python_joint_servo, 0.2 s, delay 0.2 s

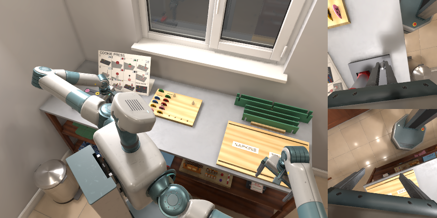R joints 106 71 -92 122 -79 98 -129, 469 -393 333, 0 0 -100, 0 100 0, 128. L joints 69 116 -104 121 -100 56 -57, 201 637 96, 1 0 -100, -89 -45 0, 19. Torso joints 721. Base. Camera -101 -451 1330, 36 53 -77, 80 -60 -4
right.servo_j([1.844, 1.237, -1.614, 2.123, -1.379, 1.706, -2.245])
right.gripper.move(0.128)
left.servo_j([1.197, 2.021, -1.822, 2.108, -1.740, 0.978, -0.987])
left.gripper.move(0.019)
torso.move(0.721)
base.move(0.000, 0.000, 0.000)

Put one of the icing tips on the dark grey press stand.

right.servo_j([1.845, 1.237, -1.614, 2.124, -1.379, 1.706, -2.244])
left.servo_j([1.184, 2.001, -1.894, 2.079, -1.779, 0.898, -0.978])
left.gripper.move(0.000)
